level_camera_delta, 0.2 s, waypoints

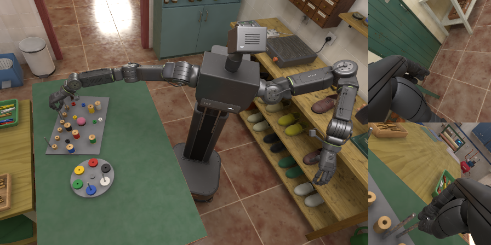R -566 1060 831, -18 98 -8, -88 -20 -44, 0, tips 12 31 105, 20 41 105, 6 44 105, -8 34 54, -18 33 49. L 640 822 420, 0 100 0, 18 0 98, 81, tips 13 10 103, 18 -89 104, 3 -90 105, -11 -90 102, -24 -88 86. Base. Camera 1156, 10 79 60, 99 -12 0

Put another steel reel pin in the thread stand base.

R500490500498498503500t501502500i500502500m500500500r500500500l500500500 L500500500 B500500500
